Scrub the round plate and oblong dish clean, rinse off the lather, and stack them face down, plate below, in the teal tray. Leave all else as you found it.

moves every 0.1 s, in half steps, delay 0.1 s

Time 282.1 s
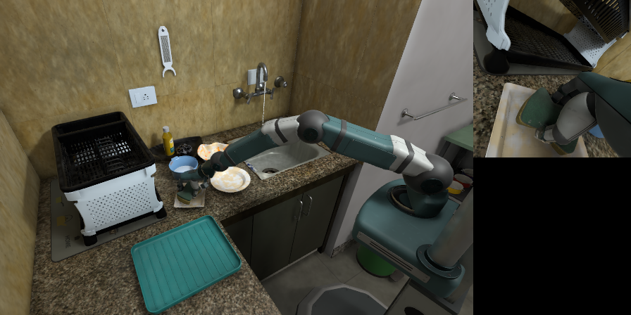C535 R447684446483598497411486542034t514520625i522570626m504569626e553589415

hold
hold
hold
R497508525500502500500
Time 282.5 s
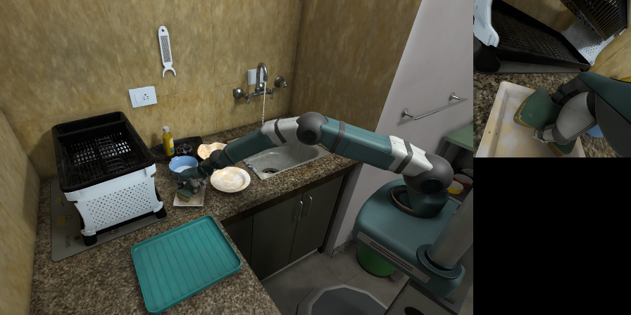C535 R446684449483598497411486544035t516520625i522570626m504569626e553591416

R493510539500504500500
R498510514500502500500
R507510474500496500500
R512510450500494500500
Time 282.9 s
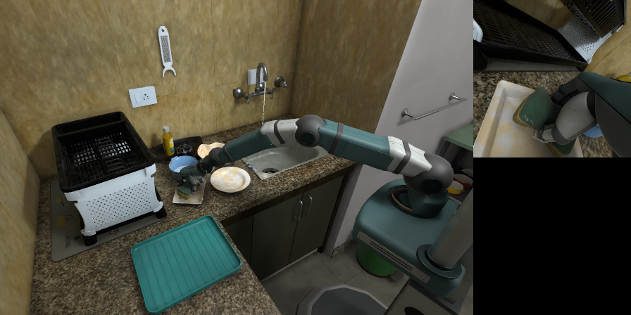C535 R445685453483598497412486545034t516520625i522570626m504569626e553594418

R513510452500494500500
R506510488500498500500
R497510528499504498500
R491510550499506498500
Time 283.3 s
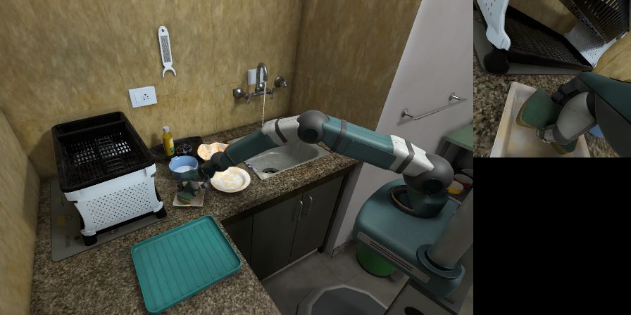C535 R447685446482598497411486543034t514521625i522570626m504569626e553590415

R491510550500506500500
R500510516500502500500
R507510474500496500500
R512510450501492502500
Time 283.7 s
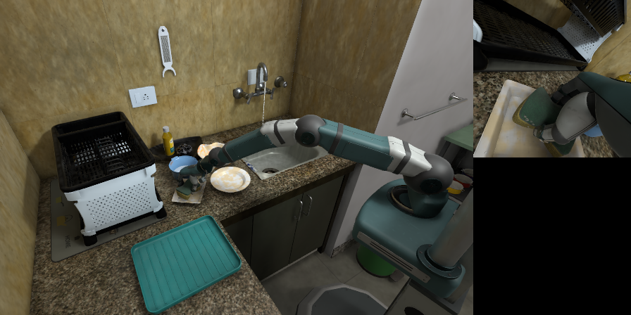C535 R445685453483599496412487546034t516520625i522570626m504569626e553594418

R513510452
R504510489
R495510527500504497500
R491510550499506498500
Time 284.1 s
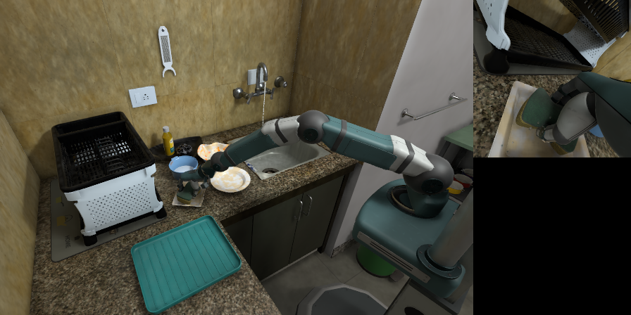C535 R447685446482598497411486543034t515521625i522570626m504569626e553590415

R491510550500506500500
R500510516
R507510474500496500500
R512510450500492500500
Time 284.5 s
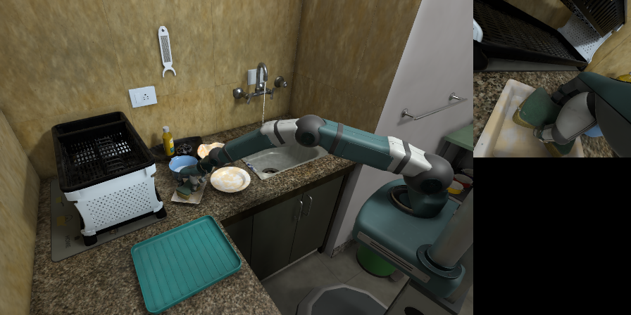C535 R445685453483599496412487546034t517520625i522570626m504569626e553594418

R513510452
R506510488500498500500
R495510529500504500500
R491510550500506500500
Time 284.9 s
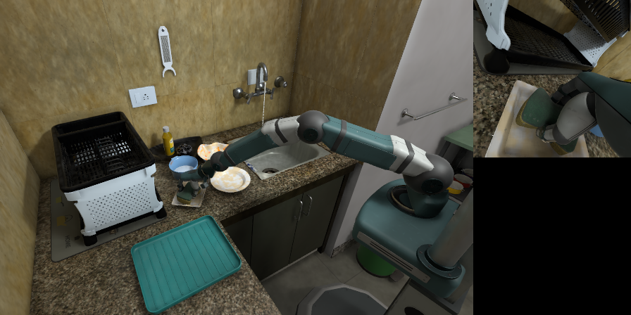C535 R447685446483598496411486543034t515521625i522570626m504569626e553590415

R493510549500506500500
R498510514500502500500
R507510474500496500500
R510510451503492500500
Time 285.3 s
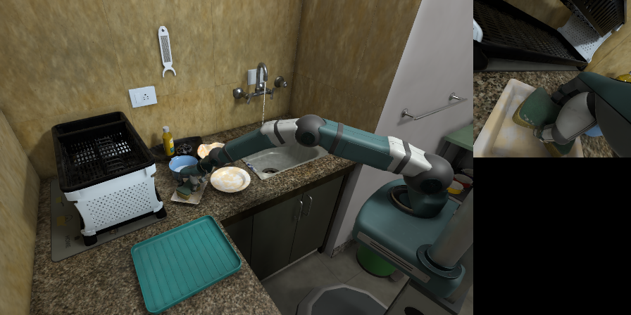C535 R445685453483599496412487546034t517520625i522570626m504569626e553594418

R513510452
R506510488
R497510528499504498500
R491510550499508498500
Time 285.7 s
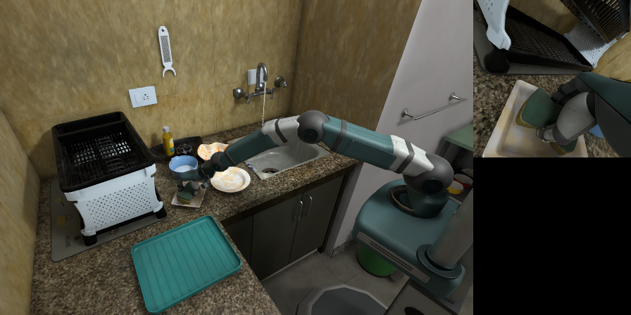C535 R447685446483598497410486542034t515521625i522570626m504569626e553590415

R491510550500506500500
R498510514
R507510474501496502500
R512510450501494502500
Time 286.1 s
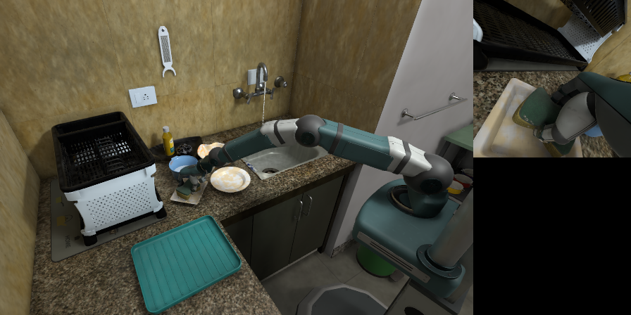C535 R445685453483599497412487546034t517520625i522570626m504569626e553594418

R513510452500494500500
R506510488
R495510527499504498500
R491510550499506498500
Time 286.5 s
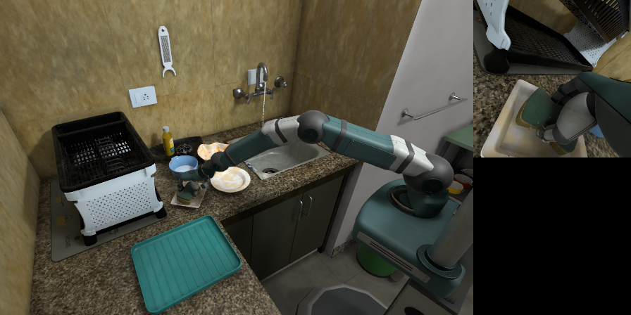C535 R447685446483598497411486542034t515521625i522570626m504569626e553590415

R491510550500506500500
R500510516501502502500
R507510474500496500500
R510510451500492500500
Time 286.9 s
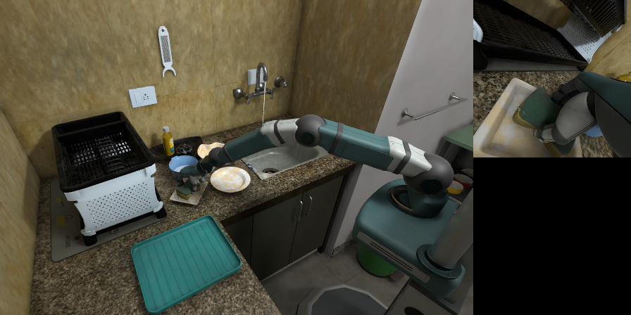C535 R445685453483598497412486546034t517520625i522570626m504569626e553594418

R511510453
R506510488500498500500
R495510527500504500500
R491510550500506500500
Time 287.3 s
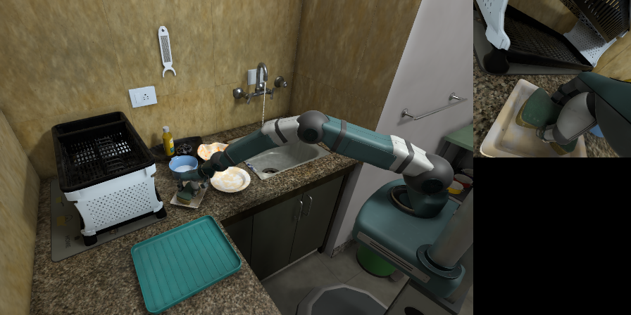C535 R447685446483598496411486543034t515521625i522570626m504569626e553590415

R493510549500506500500
R500510516500502500500
R507510474500496500500
R510510451502492499500
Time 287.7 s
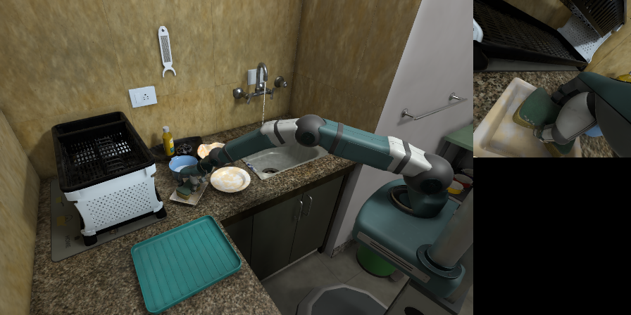C535 R445685453483598496412487546034t517520625i522570626m504569626e553594418

R511510453
R506510488
R497502522500504500500
R497460528
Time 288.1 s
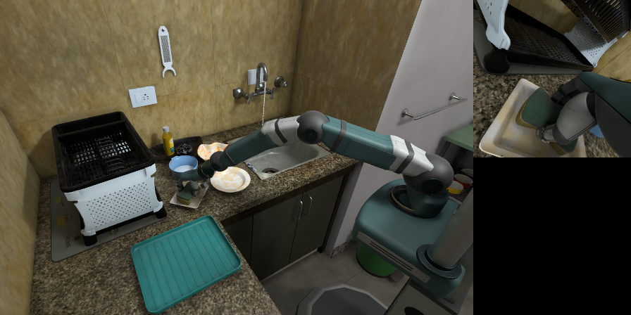C535 R447685446483599496410486542034t515521625i522570626m504569626e553590415

R498420514
R501430504
R503472500
R498498501
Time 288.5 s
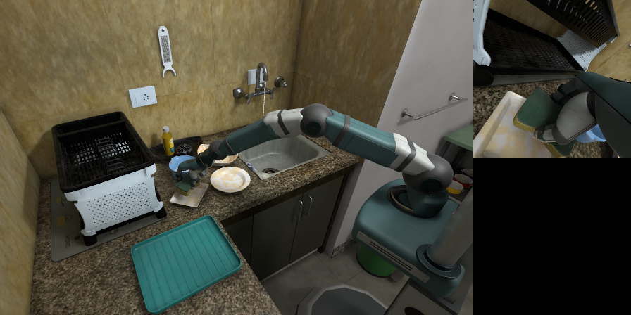C535 R446673449483599497411486544036t515519625i522570626m504569626e555584416

hold
hold
R507462505
R516430513502500496500
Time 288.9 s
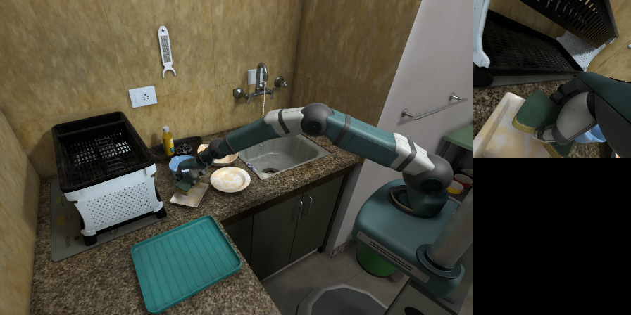C535 R446673449483599497411486544036t515519625i522570626m504569626e555584416

R542430533503500490500
R568456554504500482500
R579472565503500478500
R578476563504498479500
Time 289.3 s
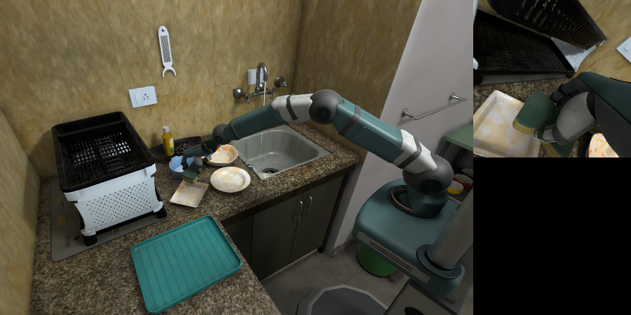C535 R454661456490599499411491544036t515519625i522570626m504569626e561573417

R551484542502498486500
hold
hold
R500502500500500500500
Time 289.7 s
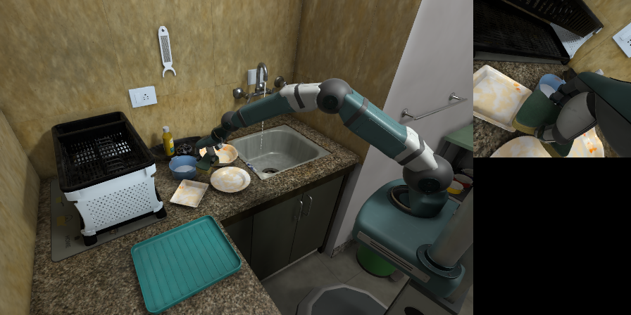C535 R466657464500600500410500543036t515519625i522570626m504569626e565568420

hold
hold
R470520485502500509500
R442540469503500520500
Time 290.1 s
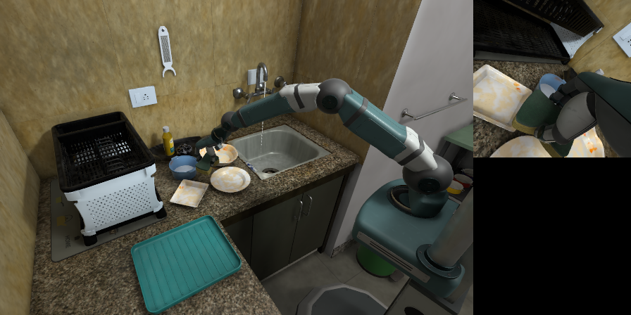C535 R466658464500600500410500543036t515519625i522570626m504569626e565568420

R429550459503498526500
R429548459504498528500
R433550461502498529500
R439552464501500524500
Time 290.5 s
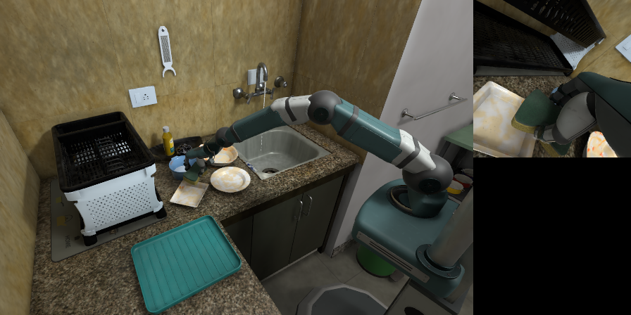C535 R452667457484599502411485542036t515519625i522570626m504569626e559577418

R455554475501500517500
R476558486500500510500
R493558495
R501552494
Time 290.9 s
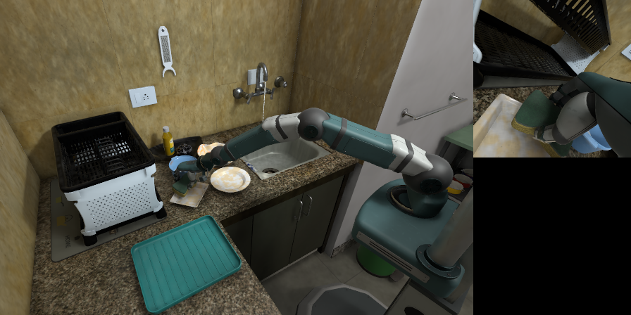C535 R442678452472596502413474542036t515519625i522570626m504569626e554589417

R505532481501496502500
R512524463502494499500
R503520449500492497500
R494516451500492497500
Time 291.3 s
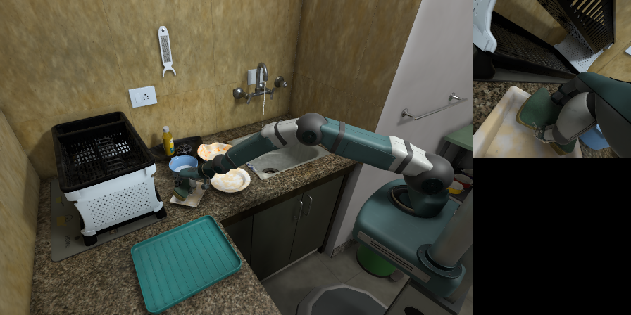C535 R443683449470595503413471540035t514520625i521570626m504570626e553591416

R499516486499498496500
R509516524499504496500
R513514548499506496500
R514514550500506497500
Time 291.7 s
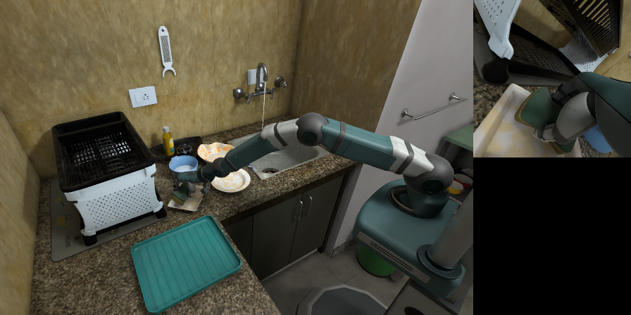C535 R442684445470595502412471538033t517521625i522570626m504570626e553591414

R507514515
R497512477500496500500
R490512455502492499500
R490512452500492497500
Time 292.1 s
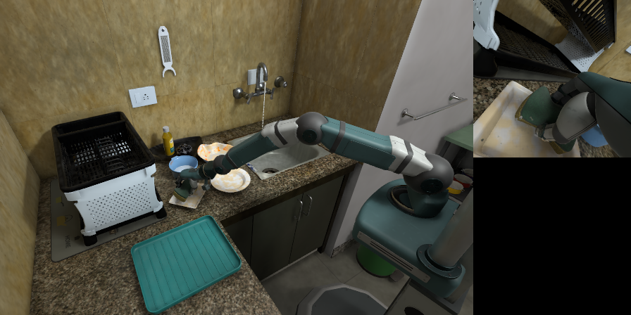C535 R443684448470595503413472540032t514523624i522570626m504570626e553591416

R499512486499498498500
R508512527500504500500
R514512550500508500500
R514512550499508498500
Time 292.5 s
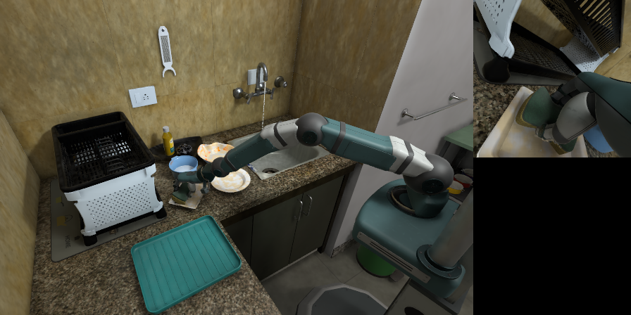C535 R442684445471596503412472538032t516523625i522570626m504570626e553591414

R504512515499502498500
R496512475500496500500
R491512453500492500500
R491512453502492499500
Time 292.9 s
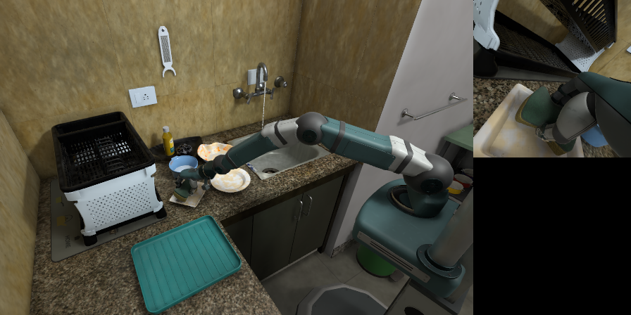C535 R443684448471596502413472540032t514523624i522570626m504570626e553591416

R497512487500498500500
R507512528500504500500
R512512551500508500500
R514512550499508498500
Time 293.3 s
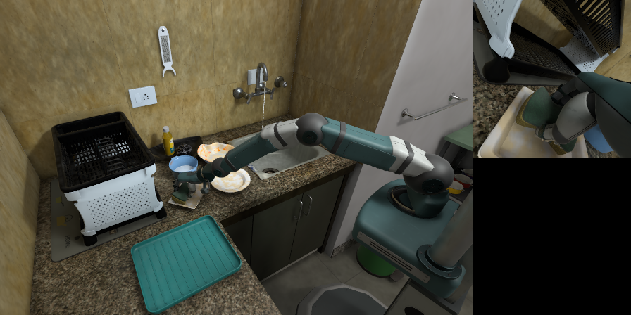C535 R442684445471596502412472538033t516522625i522570626m504570626e553591414

R506512513499502498500
R496512475502496499500
R491512453502492499500
R491512453500492500500
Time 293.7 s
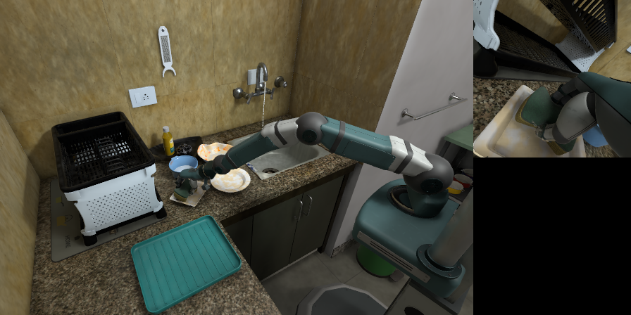C535 R443684448471596503412472540032t514523624i522570626m504570626e553591415

R497512487500498500500
R507512528500504500500
R514512550500508500500
R514512550500508500500
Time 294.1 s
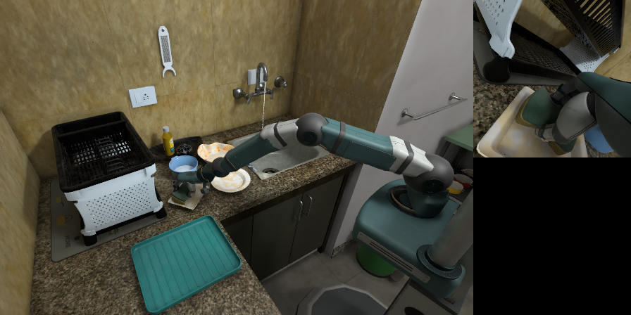C535 R442684445471596502412472538033t517522625i522570626m504570626e553591414

R506512513500502500500
R497512480500496500500
R495512474
hold
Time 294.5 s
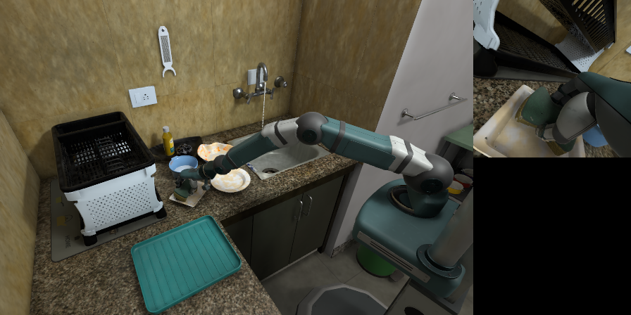C535 R443684448470595503413472540032t514523624i522570626m504570626e553591416

hold
hold
hold
R495512478500496497500
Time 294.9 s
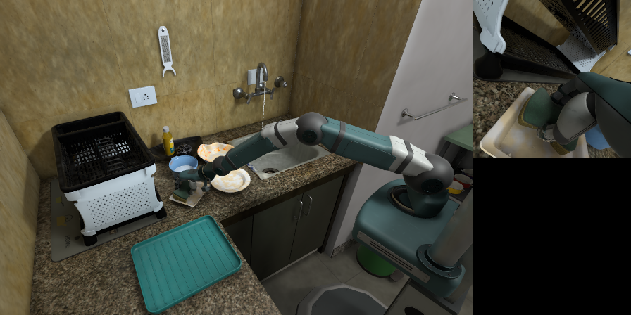C535 R443684447470595503412472539032t513523624i522570626m504570626e553591415

R493512462500494497500
R499512488500498500500
R509512528500504500500
R512512551500508500500
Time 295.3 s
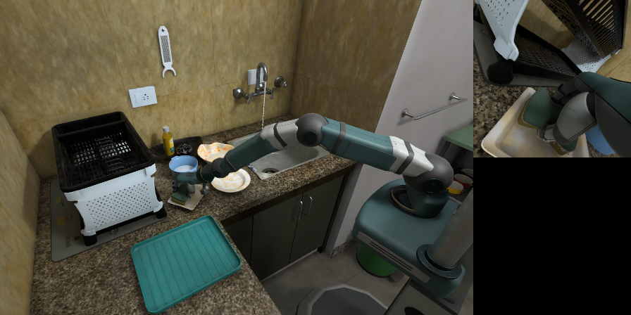C535 R442684443471596502411472537032t514523624i522570626m504570626e552591413

R512512551500508500500
R506512513500502500500
R497512477500496500500
R491510453500492500500
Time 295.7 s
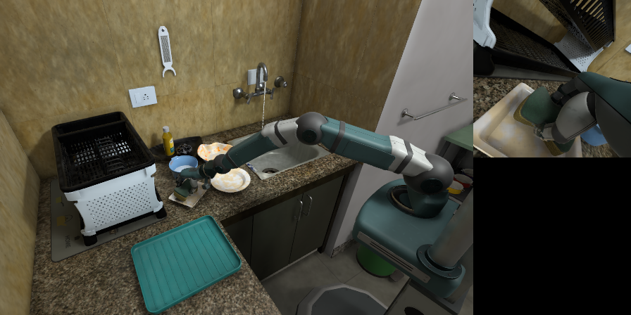C535 R444684450471596503413472541032t517523625i522570626m504570626e553591416

R490510452500492500500
R497512487500498500500
R507512528499504498500
R514512550499508498500
